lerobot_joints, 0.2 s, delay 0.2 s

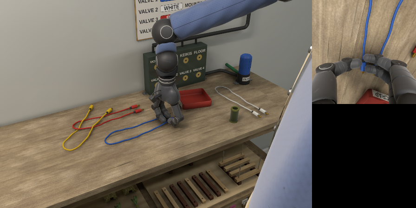R joints 68 52 -94 101 -73 -21 147, 681 -362 9, 4 -6 -100, 98 -18 5, 5, tips 0 -17 159, 15 8 161, -15 13 160. Torso joints 881. Camera 99 365 650, 57 -64 -52, -76 -65 -3
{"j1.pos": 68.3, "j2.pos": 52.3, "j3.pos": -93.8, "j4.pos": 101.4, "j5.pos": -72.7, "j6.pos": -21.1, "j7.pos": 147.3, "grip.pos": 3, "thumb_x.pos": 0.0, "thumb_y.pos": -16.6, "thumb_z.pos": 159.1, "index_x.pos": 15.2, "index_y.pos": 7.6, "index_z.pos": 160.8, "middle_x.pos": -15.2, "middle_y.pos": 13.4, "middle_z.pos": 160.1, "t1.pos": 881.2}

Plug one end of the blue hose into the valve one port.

{"j1.pos": 72.4, "j2.pos": 53.4, "j3.pos": -95.5, "j4.pos": 104.4, "j5.pos": -74.3, "j6.pos": -19.0, "j7.pos": 146.4, "grip.pos": 0, "thumb_x.pos": 0.0, "thumb_y.pos": -8.6, "thumb_z.pos": 155.1, "index_x.pos": 15.2, "index_y.pos": 0.5, "index_z.pos": 156.7, "middle_x.pos": -15.2, "middle_y.pos": 6.4, "middle_z.pos": 157.3, "t1.pos": 881.7}
